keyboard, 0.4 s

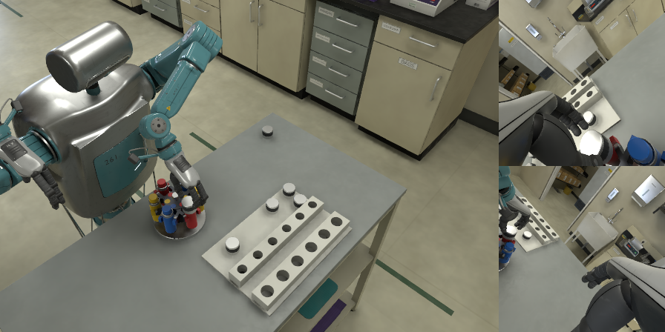R -463 694 626, 0 100 0, 82 0 -57, 96, tips 15 -12 123, 21 106 124, 4 106 125. L -163 865 747, 1 100 0, -80 1 61, 41, tips 15 -19 124, 21 -74 126, 4 -75 125. Base. Camera 1016, 0 70 71, 100 -1 0

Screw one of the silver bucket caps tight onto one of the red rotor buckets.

L> a1 f1 q46
